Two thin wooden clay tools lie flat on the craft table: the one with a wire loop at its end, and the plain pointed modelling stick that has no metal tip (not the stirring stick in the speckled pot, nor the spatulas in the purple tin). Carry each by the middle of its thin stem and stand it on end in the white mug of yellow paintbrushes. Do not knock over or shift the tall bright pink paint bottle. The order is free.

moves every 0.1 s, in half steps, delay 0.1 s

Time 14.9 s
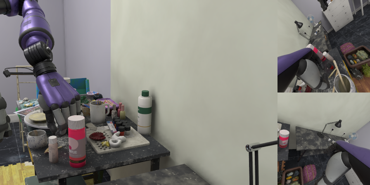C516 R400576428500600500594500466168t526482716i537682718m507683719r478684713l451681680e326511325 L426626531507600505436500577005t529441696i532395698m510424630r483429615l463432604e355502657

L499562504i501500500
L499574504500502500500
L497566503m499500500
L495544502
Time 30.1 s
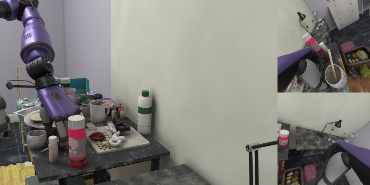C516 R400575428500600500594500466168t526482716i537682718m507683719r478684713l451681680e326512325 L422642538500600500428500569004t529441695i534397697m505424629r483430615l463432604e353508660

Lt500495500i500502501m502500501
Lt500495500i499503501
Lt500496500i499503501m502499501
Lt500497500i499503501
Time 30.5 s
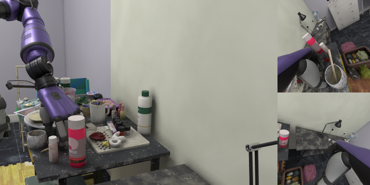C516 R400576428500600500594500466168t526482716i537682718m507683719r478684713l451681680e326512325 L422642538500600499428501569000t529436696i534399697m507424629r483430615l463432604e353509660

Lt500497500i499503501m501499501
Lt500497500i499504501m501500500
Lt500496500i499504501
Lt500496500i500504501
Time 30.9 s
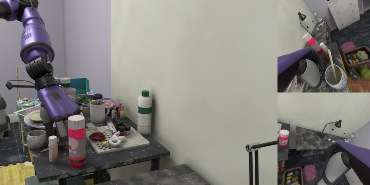C516 R400575428500600500594500466168t526482716i537682718m507683719r478684713l451681680e326512325 L422642538500600499428501569000t530433696i533402698m509424630r483430615l463432604e353509660

Lt500501500i499500500
Lt500499499i500502499m501499499r500499499l500500499
Lt501497498i500503498m501500495r500500495l501500495
Li499503499m501501494
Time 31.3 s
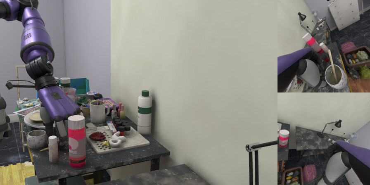C516 R400576428500600500594500466168t526482716i537682718m507683719r478684713l451681680e326512325 L422642538500600499428501569000t529432696i533404697m510424629r483430615l463432604e353509660

Lm501500494r500500495l501499496
Lm500500494r500500495l501499496
Lm500500494r500499495l501499496
Lt500496498m500500495r499499495l500499496
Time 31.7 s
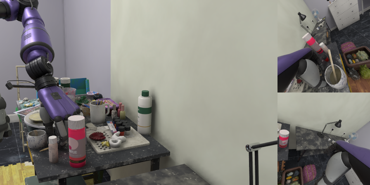C516 R400575428500600500594500466168t526482716i537682718m507683719r478684713l451681680e326512325 L422642538500600499428501569000t529432696i532404697m511424621r483430609l463431598e353509660

L498506506i500502500m500499495r499499495l500499496
L497498508
L500490511m500498497r500498497l500498497
L502476511
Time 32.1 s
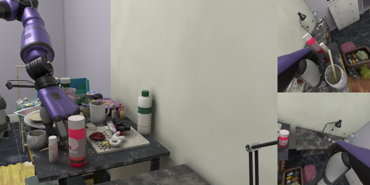C516 R400576428500600500594500466168t526482716i537682718m507683719r478684713l451681680e326512325 L422642538500600500428500569000t529432696i531404698m511423615r483429603l463429593e352509660

L505464517e507458488
L507448522i500503499m500500499r499498499e491478501
L509436527e479500511
L511434534e476502515
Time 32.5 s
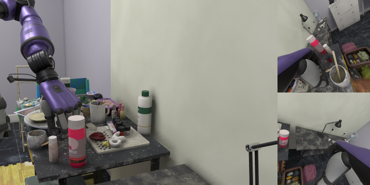C516 R400575428500600500594500466168t526482716i537682718m507683719r478684713l451681680e326511325 L424634541501600499427502569000t529431695i531404698m512422613r483427601l462428591e346510665

L515436540e481498510
L520436545e487500506
L522438557508502496500e490516505
L526444565513504488500
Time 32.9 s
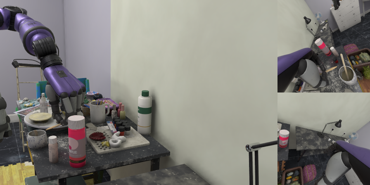C516 R400575428500600500594500466168t526482716i537682718m507683719r478684713l451681680e326511325 L428619547502600498428502569000t529431695i531404698m512422613r482426601l462428591e332526673

L524456562516504480500
L521468552520506475500
L518478545523508472500
L515482540524508470500
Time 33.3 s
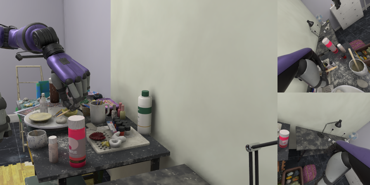C516 R400575428500600500594500466168t526482716i537682718m507683719r478684713l451681680e326512325 L435609560517598506430508571000t529431695i531404698m512422613r482426601l462428591e320552674

L512484538522508470500
L509486539520510469500
L507486539519512471500
L505488538519510471500
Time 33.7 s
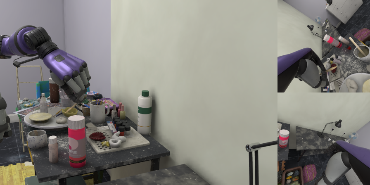C516 R400576428500600500594500466168t526482716i537682718m507683719r478684713l451681680e326512325 L441604570541590518437514576000t529431695i531404698m512422613r482426601l462428591e309565674

L507490539519510471500
L507492539519512471500
L505492540519512471500
L503494544518512473500
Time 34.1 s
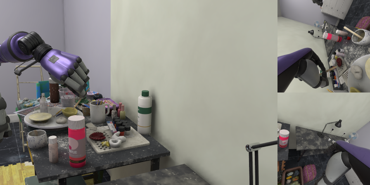C516 R400576428500600500594500466168t526482716i537682718m507683719r478684713l451681680e326512325 L444600579562575524448516584000t529431695i531404698m512422613r482426601l462428591e295575672

L505494546518514473500
L506494549518514473500
L506494549520512473500
L505492551520512473500
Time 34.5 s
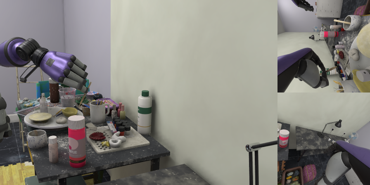C516 R400576428500600500594500466168t526482716i537682718m507683719r478684713l451681680e326512325 L447596589579556525461515591000t529431695i531404698m512422613r482426601l462428591e279578672

L505492557520514473500
L507492562521514476500e492444523
L510500561518510479500e504452518
L511508557517508483500e515454518
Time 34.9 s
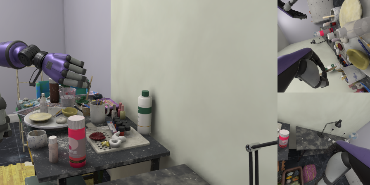C516 R400575428500600500594500466168t526482716i537682718m507683719r478684713l451681680e326512325 L449592600591535522474507596000t529431695i531404698m512422613r482426601l462428591e267568675

L507508539512504490500e524476511
L503506516e529506502
L499502502502496501500e527528495
L497502501e527528495
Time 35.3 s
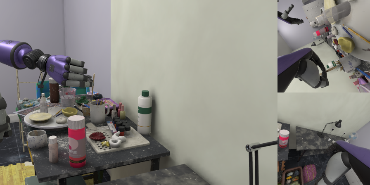C516 R400575428500600500594500466168t526482716i537682718m507683719r478684713l451681680e326512325 L451592608595524519480502598000t529431695i531404698m512422613r482426601l462428591e265557678

Le526518499
hold
hold
L503516503500504500500
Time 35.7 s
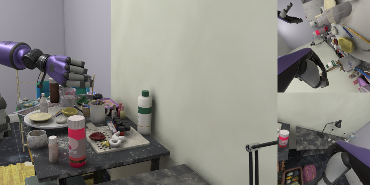C516 R400575428500600500594500466168t526482716i537682718m507683719r478684713l451681680e326511325 L451592608595524521478502598000t529431695i531404698m512422613r482426601l462428591e265561677

L508530507500508500500
L512538509499512502500
L509546505
L504558501499504502500t501497499i501503498
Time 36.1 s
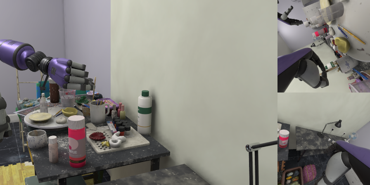C516 R400576428500600500594500466168t526482716i537682718m507683719r478684713l451681680e326512325 L453597609596525516483502599000t529431695i531404698m512422613r482426601l462428591e270549681

L499562502500500500500
L497556503
L496544499
L496532499
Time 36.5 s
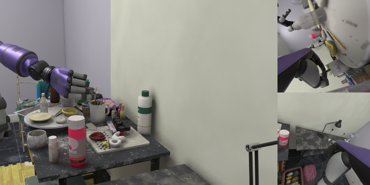C516 R400576428500600500594500466168t526482716i537682718m507683719r478684713l451681680e326512325 L454609609596524514485503599000t529431695i532405697m512422613r482426601l462428591e272554680

L497520501
hold
hold
hold
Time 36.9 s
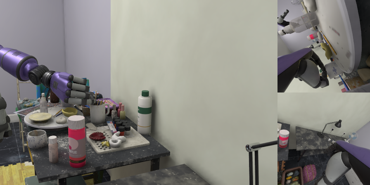C516 R400575428500600500594500466168t526482716i537682718m507683719r478684713l451681680e326511325 L454613608596524514485503599000t529431695i532405697m512422613r482426601l462428591e273557679

Lt500498499
Lt500499500i500501500
Lt500501500i500499500l500500501
Lt500502500i500498500l500500501
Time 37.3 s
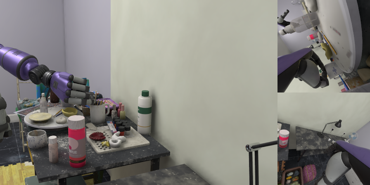C516 R400576428500600500594500466168t526482716i537682718m507683719r478684713l451681680e326512325 L454613608596525514485503599000t529431696i532405697m512422613r482426601l462428591e273556679

Lt500504500i500496500l501500500
Lt500508500i499492500m500500504r500501503l501501502
Lm500501510r500500506l501503505
Li499495500m499500511r500501507l500502504
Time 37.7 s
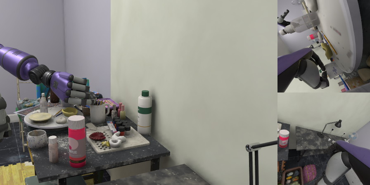C516 R400576428500600500594500466168t526482716i537682718m507683719r478684713l451681680e326511325 L454613608596525514485502599000t529436696i532400698m512422613r482427601l462428592e273556679

Lm499501510r500500506l502504506
Lm500502506l502503505
Lm500500504r500500504l502502505
Lm500500503r500500504
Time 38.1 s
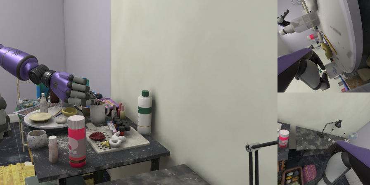C516 R400576428500600500594500466168t526482716i537682718m507683719r478684713l451681680e326511325 L454613608596525514485502599005t529440696i531395698m511424626r482427610l463433599e273556679

Lm500499503l500499502
Lr500501502l500499502
Lr500501502l500499502
Lr500502502
hold
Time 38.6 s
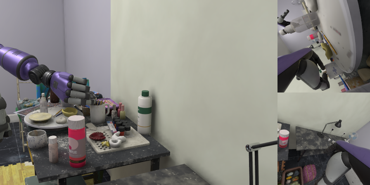C516 R400576428500600500594500466168t526482716i537682718m507683719r478684713l451681680e326511325 L453613608596525514485502599005t529440696i531395698m511424630r483428615l463432604e273556679

hold
Le520512499
hold
Le518514498
hold
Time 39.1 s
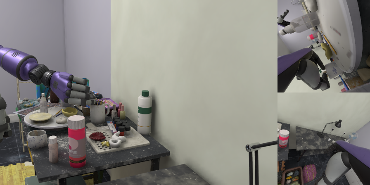C516 R400576428500600500594500466168t526482716i537682718m507683719r478684713l451681680e326512325 L454613609596525514485502599005t529440696i531395698m511424630r483430615l463432604e272558679

hold
Le523506500
hold
hold
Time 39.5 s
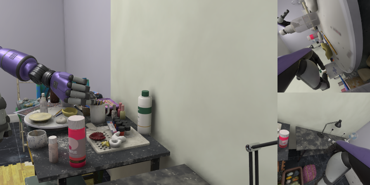C516 R400575428500600500594500466168t526482716i537682718m507683719r478684713l451681680e326512325 L453613608596525514485502599005t529440696i531395698m511424630r483430615l463432604e271560678

hold
Le525500503
hold
hold
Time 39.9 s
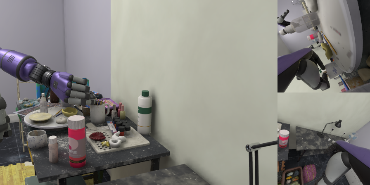C516 R400576428500600500594500466168t526482716i537682718m507683719r478684713l451681680e326512325 L453613608596525514485502599005t529440696i531395698m511424630r483430615l463432604e270562678

Le526498503
hold
hold
Le528494504
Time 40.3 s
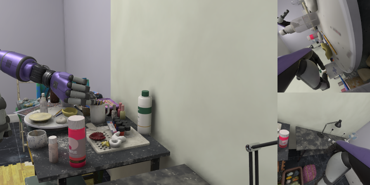C516 R400576428500600500594500466168t526482716i537682718m507683719r478684713l451681680e326512325 L453613608596525514485502599005t529440696i531395698m511424630r483430615l463432604e269564677

hold
hold
Le530490506
hold
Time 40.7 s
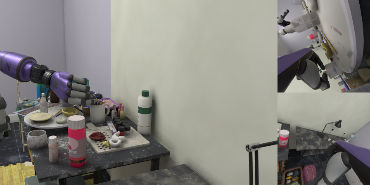C516 R400575428500600500594500466168t526482716i537682718m507683719r478684713l451681680e326511325 L454613608596525514485503599005t529440696i531395698m511424630r483430615l463432604e269566676

Le528496504
hold
Le530492506
Le530492506
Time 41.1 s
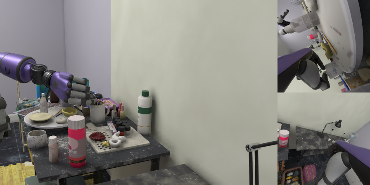C516 R400575428500600500594500466168t526482716i537682718m507683719r478684713l451681680e326511325 L454613608596525514485502599005t529440696i531395698m511424630r483430615l463432604e268569675

Le528494506
Le530492506
Le528492506
Le526496505
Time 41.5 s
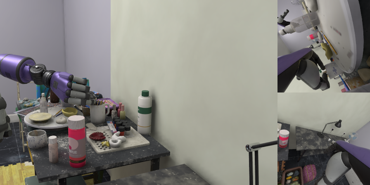C516 R400575428500600500594500466168t526482716i537682718m507683719r478684713l451681680e326512325 L454613608596525514485502599005t529440696i531395698m511424630r483430615l463432604e266573673

L499496504t501507500i499494500e527492508
L497478503t500514501i498488500e533462520
L498454506e540422538
L495436507t500507500e546386550
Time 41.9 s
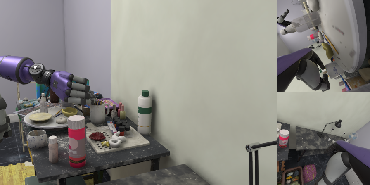C516 R400576428500600500594500466168t526482716i537682718m507683719r478684713l451681680e326512325 L454611608596525514485502599014t529447696i530389698m511424630r483430615l463432604e265578671

L492428510502498501500t500502499e544376550
L484420503i500499500e524412534
L474418497e508464513
L466428500500500500500e497508497
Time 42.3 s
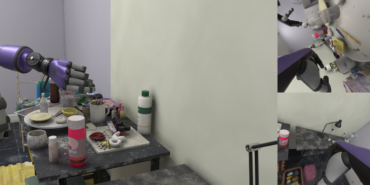C516 R400576428500600500594500466168t526482716i537682718m507683719r478684713l451681680e326512325 L452595608596525514485502599025t529454695i529383698m511424630r483430615l463432604e264565676

L467452503e496548482
L482476504e510534489
Le525508503
hold
